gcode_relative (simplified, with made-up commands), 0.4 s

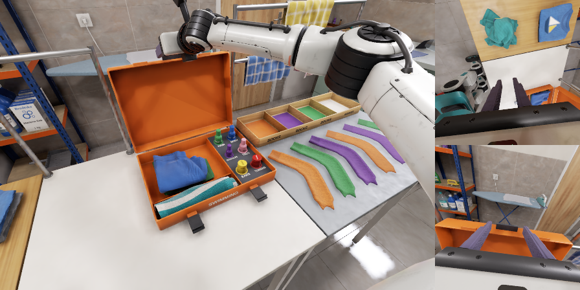R 831 -186 1179, 93 5 -37, 5 -100 0, 88. L 353 355 1111, 14 -26 -96, 99 2 14, 31. Base. Head -24 40. Camera 148 -35 1361, 70 -31 -64, -41 -91 0

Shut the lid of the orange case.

T1 G91 G1 X25.6 Y1.7 Z-12.0 A0.0 B0.2 C0.0 S85.5
